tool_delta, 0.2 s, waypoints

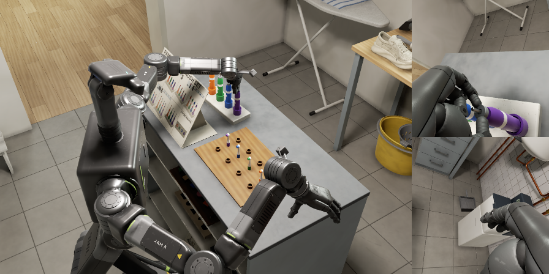R 271 1009 763, 0 100 0, 100 0 4, 96, tips 15 -12 123, 21 106 124, 4 106 125, -13 107 122, -28 104 102. L 109 1236 1645, 0 100 0, -27 0 -96, 5, tips 17 -32 107, 18 -60 108, 6 -45 64, -10 -42 58, -22 -41 52. Base. Camera 1398, -2 68 73, 100 3 0

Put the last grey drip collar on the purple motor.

R500500500500500500500 L500501507501500499495t501498498i500505498m500500501r500500500l500500500 B500500500
